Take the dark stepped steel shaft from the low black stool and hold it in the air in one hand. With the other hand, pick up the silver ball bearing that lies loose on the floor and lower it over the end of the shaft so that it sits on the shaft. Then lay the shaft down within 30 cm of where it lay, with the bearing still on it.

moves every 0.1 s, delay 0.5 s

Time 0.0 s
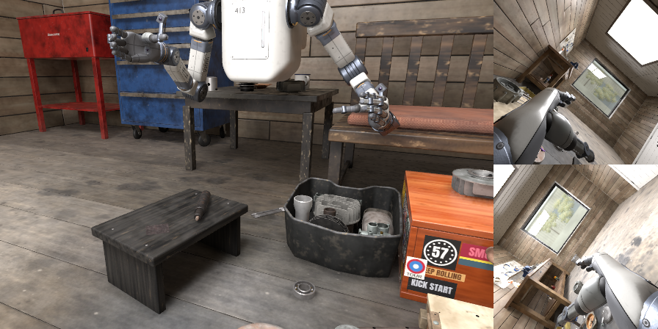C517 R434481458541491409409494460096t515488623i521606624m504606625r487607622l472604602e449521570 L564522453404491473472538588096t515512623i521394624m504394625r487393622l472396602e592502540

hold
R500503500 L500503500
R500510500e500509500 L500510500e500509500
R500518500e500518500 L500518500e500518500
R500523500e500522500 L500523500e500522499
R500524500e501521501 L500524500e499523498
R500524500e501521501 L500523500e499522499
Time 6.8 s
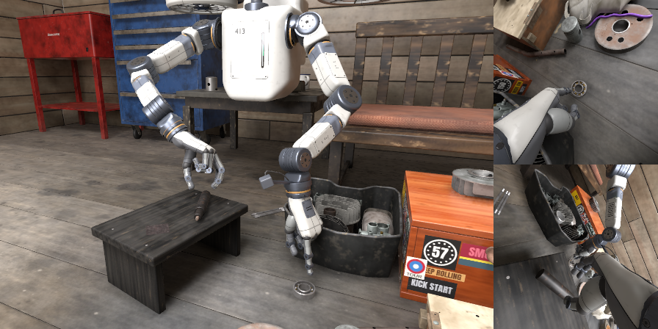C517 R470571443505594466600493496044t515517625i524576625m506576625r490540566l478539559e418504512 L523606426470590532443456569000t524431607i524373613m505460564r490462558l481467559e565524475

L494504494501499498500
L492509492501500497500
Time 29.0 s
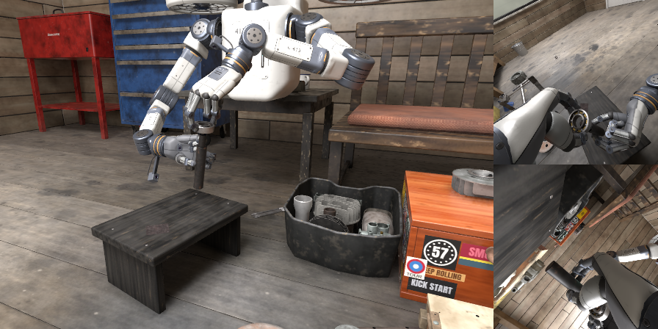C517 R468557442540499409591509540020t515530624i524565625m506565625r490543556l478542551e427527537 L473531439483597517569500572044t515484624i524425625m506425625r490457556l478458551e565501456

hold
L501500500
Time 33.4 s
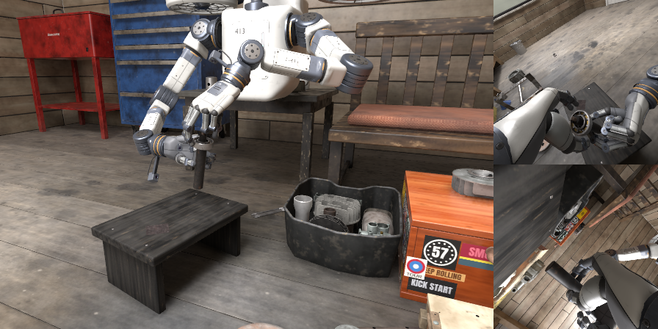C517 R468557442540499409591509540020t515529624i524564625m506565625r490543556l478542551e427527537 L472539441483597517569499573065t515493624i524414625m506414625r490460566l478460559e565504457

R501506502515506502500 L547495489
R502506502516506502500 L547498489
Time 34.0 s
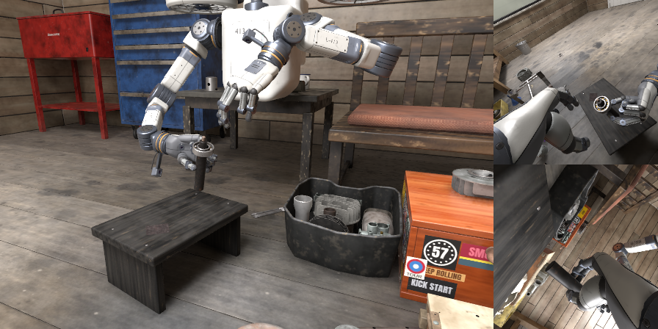C517 R468559442536513407593505536020t515529624i524564625m506565625r490543556l478542551e424526539 L493528435483597517569499572065t515493624i524414625m506414625r490460566l479461560e584494462

R501507501517506502500 L510501498
R501507500517506502500
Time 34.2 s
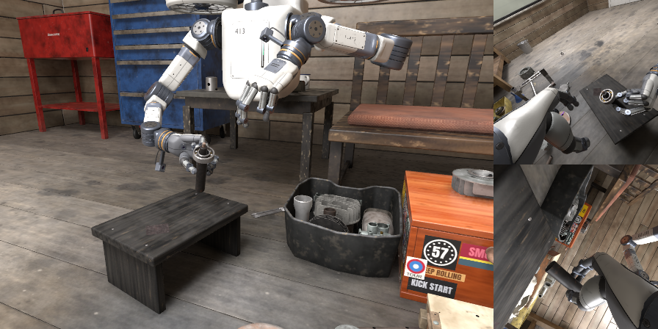C517 R469561443531525408595502532020t515529624i524564625m506565625r490543556l478542551e422525539 L503527433483597517569499572065t515493624i524414625m506414625r490460566l479461560e592490466

R501507500517507502500
R500507500517507502500
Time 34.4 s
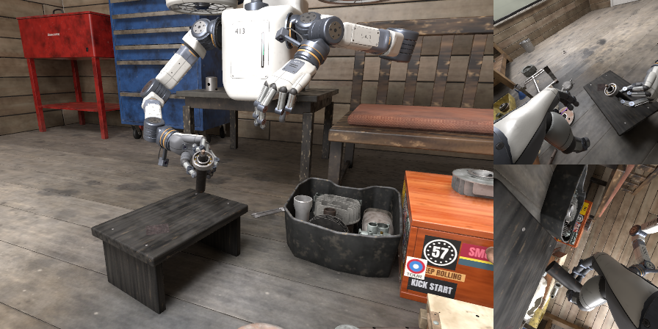C517 R469564443524540412597499526020t515529624i524564625m506565625r490543556l478542551e419522538 L514528430483597517568499573065t515493624i524414625m506414625r490460566l479461560e598486471

R501507500517507501500
R500507499516507502500
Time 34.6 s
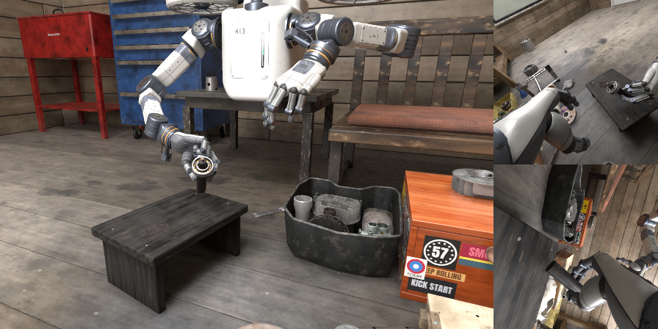C517 R469566443520551416598497521020t515529624i524564625m506565625r490543556l478542551e417519536 L518528429483597518569499573065t515493624i524414625m506414625r490460566l479461560e601483474

R501507499517506502500
R500508498517505501500
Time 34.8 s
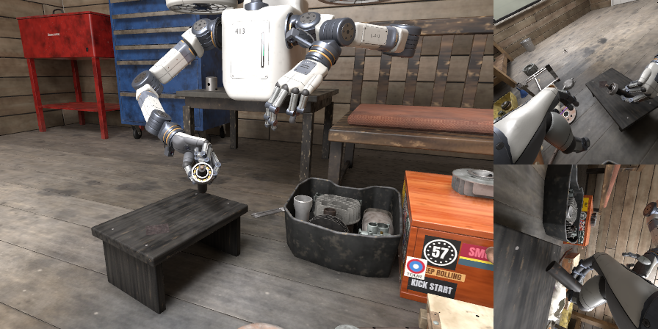C517 R469568443515562423599496516020t515529624i524564625m506565625r490543556l478542551e415515532 L518528429483597518569499573065t515493624i524414625m506414625r490460566l479461560e601483474

R500510497516504501500
R500511496515503501500
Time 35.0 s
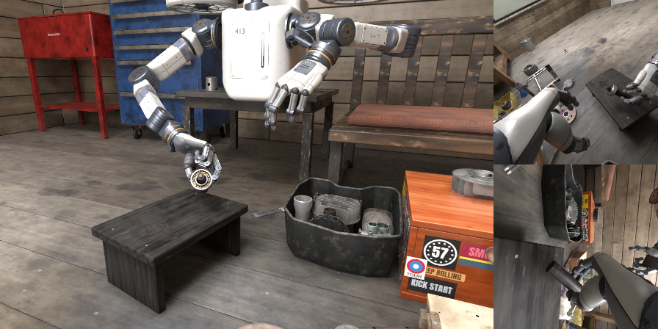C517 R469570444510571431599495510020t515529624i524564625m506565625r490543556l478542551e413512528 L518528429483597518569499573065t515493624i524414625m506414625r490460566l479461560e601483474

R500510495514501500500
R500508495512500500500
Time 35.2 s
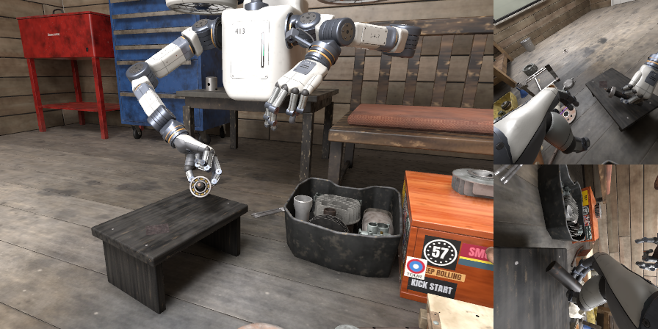C517 R469573444506579440600496505020t515529624i524564625m506565625r490543556l478542551e413508523 L518528429483597518569499573065t515493624i524414625m506414625r490460566l479461560e601483474

R500506496508500500500t502525491
R500505497505500499500
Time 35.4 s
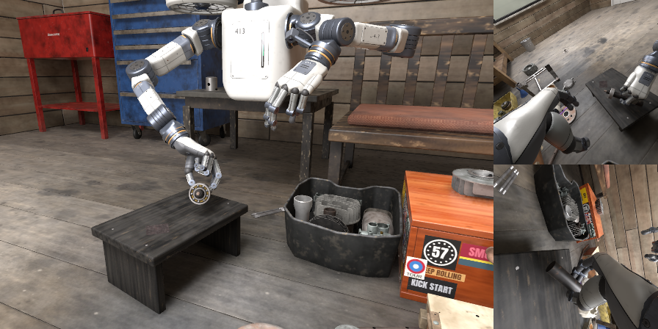C517 R469575444504587451600496501020t515529624i524564625m506565626r490543556l478542551e415506519 L518528429483597518569499573065t515493624i524414625m506414625r490460566l479461560e601483474

R500504498503500500500
R500502498502500500500
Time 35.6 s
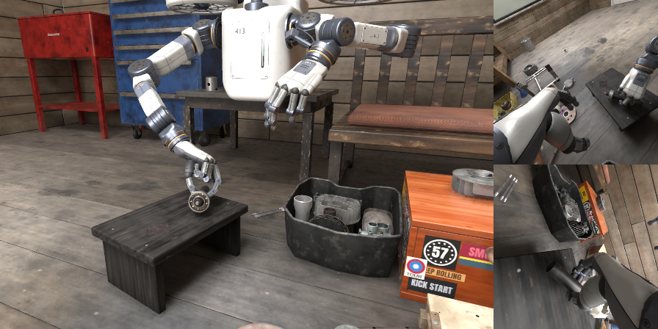C517 R469578443503591458600496498020t515529624i524564625m506565626r490543556l478542551e418506514 L518528429483597518569499573065t515493624i524414625m506414625r490460566l479461560e601483474

hold
hold
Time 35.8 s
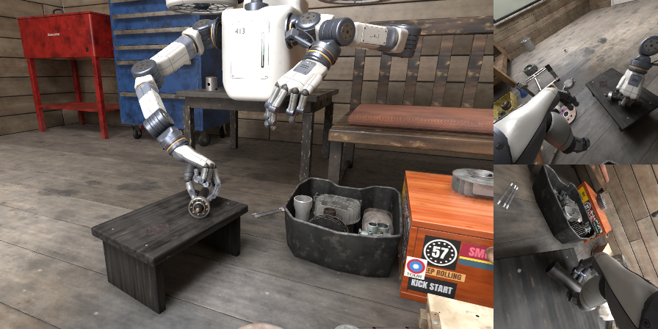C517 R469580442503595469600496498020t514529624i524564625m506565625r490543556l478542551e422507510 L518528429483597518569499573065t515493624i524414625m506414625r490460566l479461560e601483474

hold
R500503501t501513497i499494498m500494498
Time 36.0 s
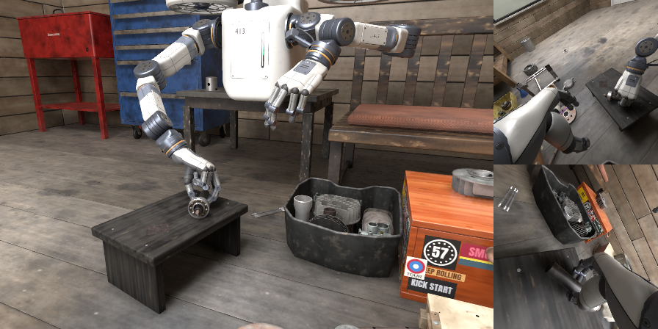C517 R469582442504596471600495498020t515529624i524564625m506565625r490543556l478542551e424507509 L518528429483597518569499573065t515493624i524414625m506414625r490460566l479461560e601483474

Rt501500500i500499500m500499500
Rt500498500i500502500m500502500
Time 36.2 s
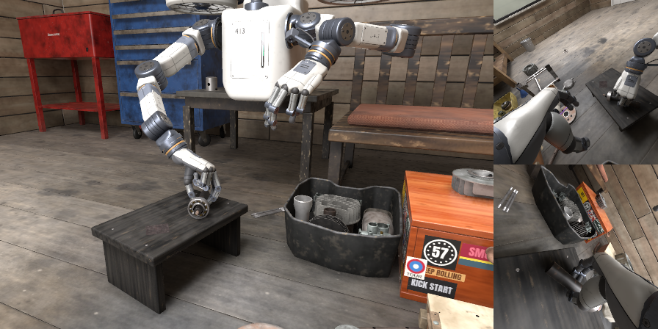C517 R469582441504596473600495498020t515529624i524564625m506564625r490543556l478542551e425507508 L518528429483597518569499573065t515493624i524414625m506414625r490460566l479461560e601483474

Rt500496500i500504500m500504500
R500501500t500490500i500511500m500510500r500499502l500499501
Rt500489500i500511500m500511500r500500504l501498505
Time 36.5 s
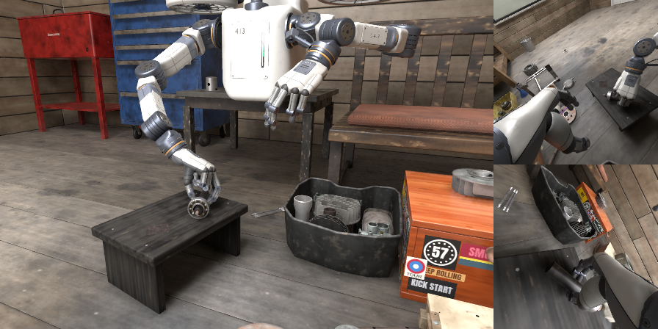C517 R469582441504596473600495498020t515529624i524564625m506564625r490543556l478542551e426507508 L518528429483597518569499573065t515493624i524414625m506414625r490460566l479461560e601483474

Rt500493500r500499505l500499504
Rm500503500r500499503l501498504
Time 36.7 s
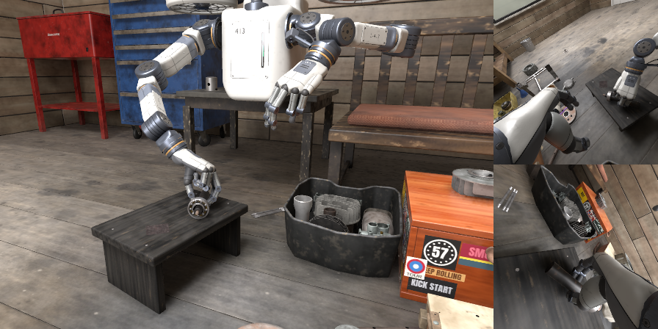C517 R469582441504596473600495498023t515527625i524564625m506565625r490543556l478542551e426508508 L518528429483597518569499573065t515493624i524414625m506414625r490460566l479461560e601483474

Rr500497504l500499504
Rl500500504
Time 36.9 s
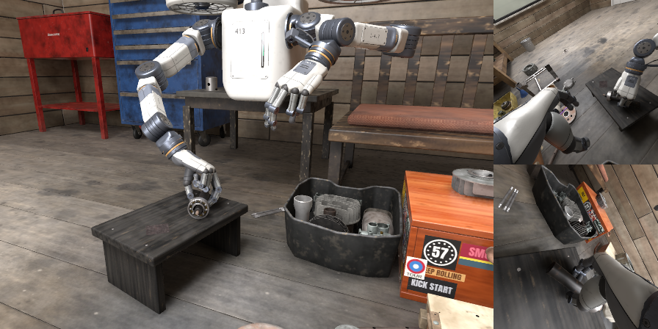C517 R469583441504596473600495498027t515525624i523567625m506568625r490543556l478542551e426508508 L518528429483597518569499573065t515493624i524414625m506414625r490460566l479461560e601483474

Rr500499503
Rr500500502
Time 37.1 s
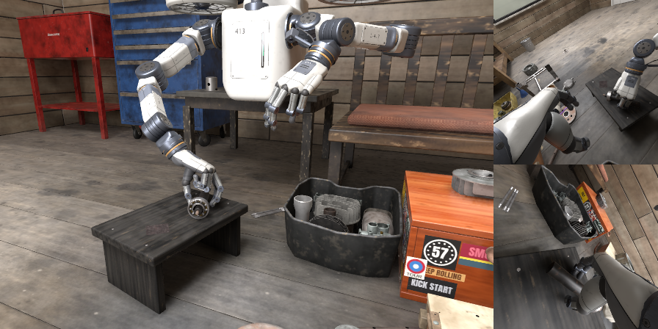C517 R469583441504596473600495498043t514518625i524576625m506576625r490543559l479540554e426508508 L518528429483597518569499573065t515493624i524414625m506414625r490460566l479461560e601483474

Rl501500501
Rr500500501
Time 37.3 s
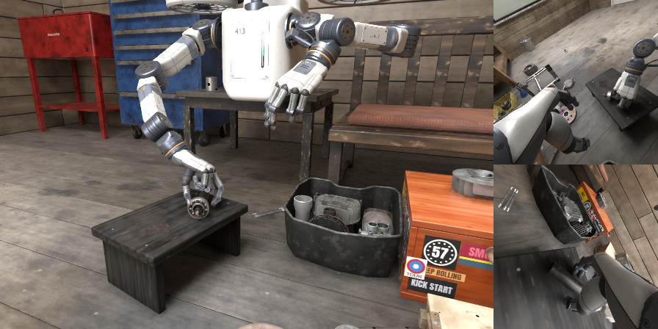C517 R469582441504596473600495498046t514516625i524577625m506577625r490542561l479539556e426508508 L518528429483597518569499573065t515493624i524414625m506414625r490460566l479461560e601483474

hold
hold
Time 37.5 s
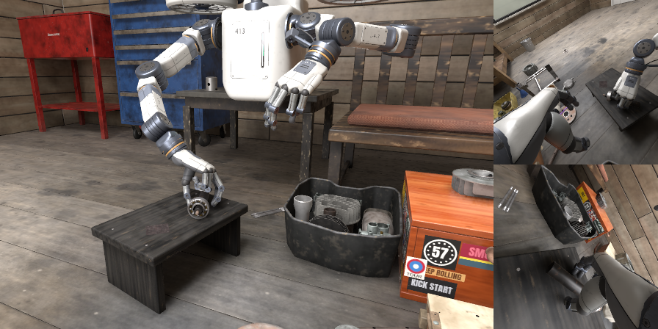C517 R469582441504596473600495498046t514516625i524577625m506577625r490540564l478539558e426508508 L518528429483597518569499573065t515493624i524414625m506414625r490460566l479461560e601483474

R500498500
R499495500
R499489500
R499480501
R499469501
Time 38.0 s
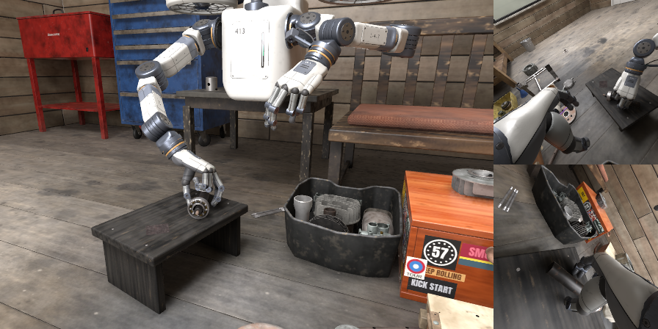C517 R469582441504596473600495498046t514516625i524577625m506577625r490540566l479539560e426508508 L518528429483597518569499573065t515493624i524414625m506414625r490460566l479461560e601483474

R499460502
R499456504
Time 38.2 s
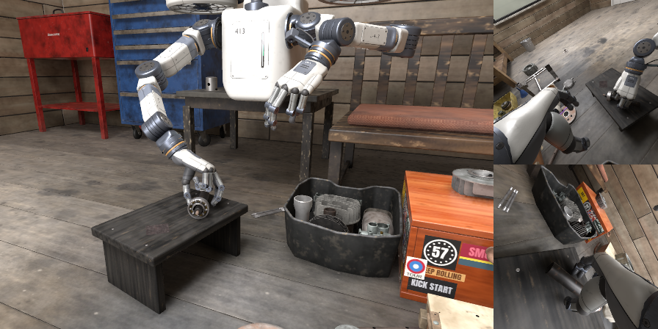C517 R470582441504596473600495498046t514516625i524577625m506577625r490540566l479539560e426508508 L518528429483597518569499573065t515493624i524414625m506414625r490460566l479461560e601483474

R499455505501500500500
R499461505
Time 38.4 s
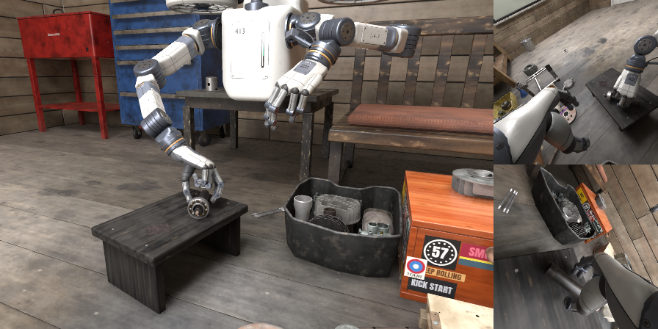C517 R469579441504596473600495498046t514516625i524577625m506577625r490540566l479539560e424506508 L518528429483597518569499573065t515493624i524414625m506414625r490460566l479461560e601483474

R499472504
R499485503
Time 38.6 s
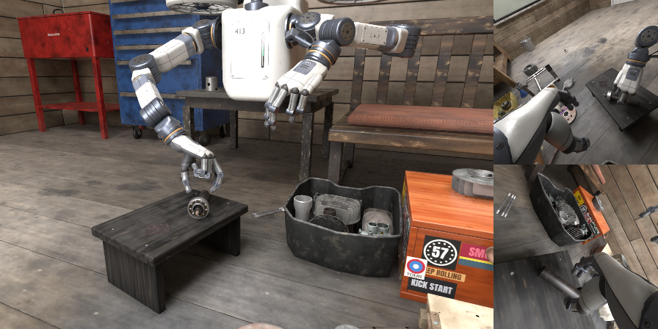C517 R469571442504596473600495498046t514516625i524577625m506577625r490540566l479539560e421503508 L518528429483597518569499573065t515493624i524414625m506414625r490460566l479461560e601483474

hold
R500499500
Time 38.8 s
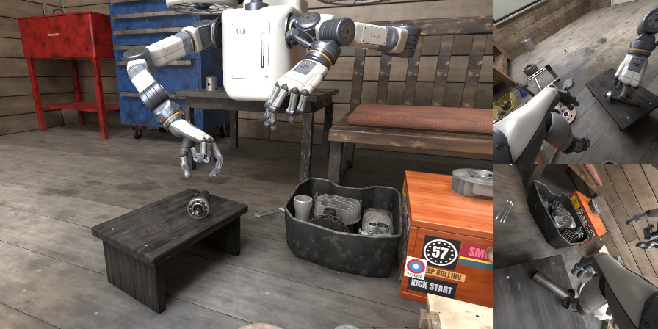C517 R469561443504596473600495498046t514516625i524577625m506577625r490540566l479539560e417497509 L518528429483597518569499573065t515493624i524414625m506414625r490460566l479461560e601483474

hold
hold
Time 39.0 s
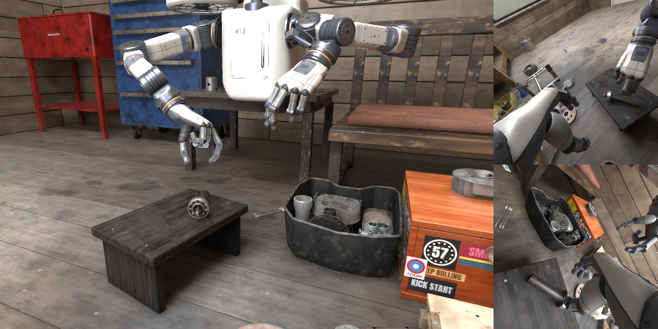C517 R469554444504596473600495498046t514516625i524577625m506577625r490540566l479539560e413492510 L518528429483597518569499573065t515493624i524414625m506414625r490460566l479461560e601483474

hold
hold
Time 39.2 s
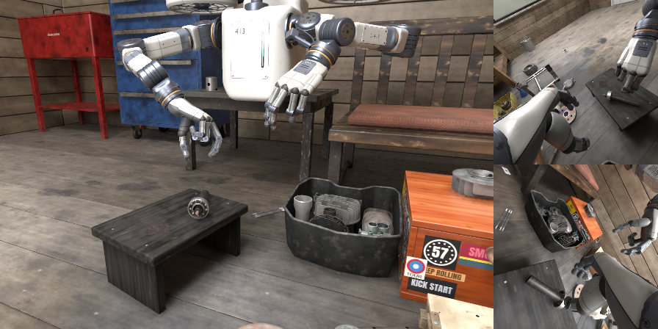C517 R469550445504596473600495498046t514516625i524577625m506577625r490540566l479539560e412490511 L518528429483597518569499573065t515493624i524414625m506414625r490460566l479461560e601483474

hold
hold
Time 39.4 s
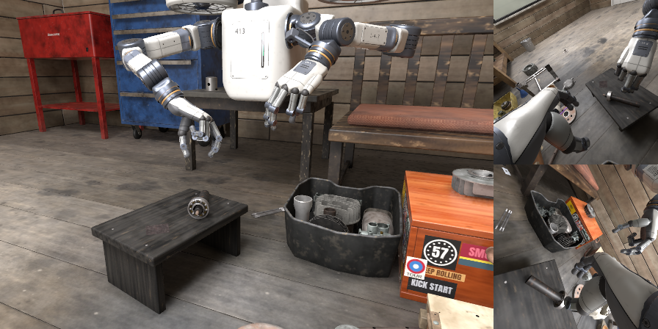C517 R469550445504596473600495498046t514516625i524577625m506577625r490540566l479539560e412490511 L518528429483597518569499573065t515493624i524414625m506414625r490460566l479461560e601483474

hold
hold
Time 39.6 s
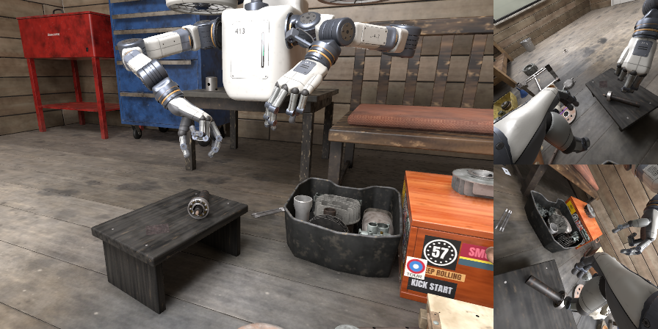C517 R469550445504596473600495498046t514516625i524577625m506577625r490540566l479539560e412490511 L518528429483597518569499573065t515493624i524414625m506414625r490460566l479461560e601483474

hold
hold
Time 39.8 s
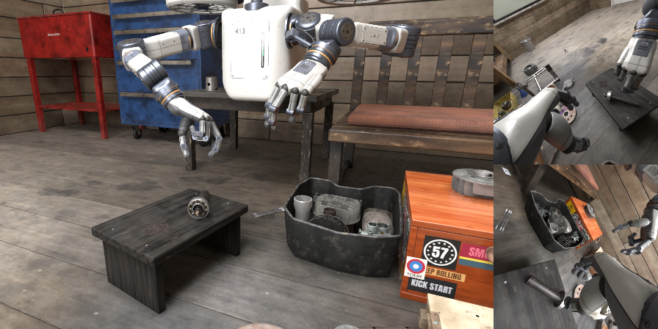C517 R469550445504596473600495498046t514516625i524577625m506577625r490540566l479539560e412490511 L518528429483597518569499573065t515493624i524414625m506414625r490460566l479461560e601483474

hold
hold
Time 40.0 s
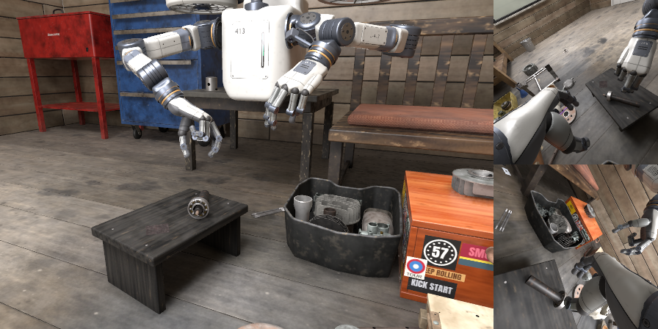C517 R469550445504596473600495498046t514516625i524577625m506577625r490540566l479539560e412490511 L518528429483597518569499573065t515493624i524414625m506414625r490460566l479461560e601483474

done
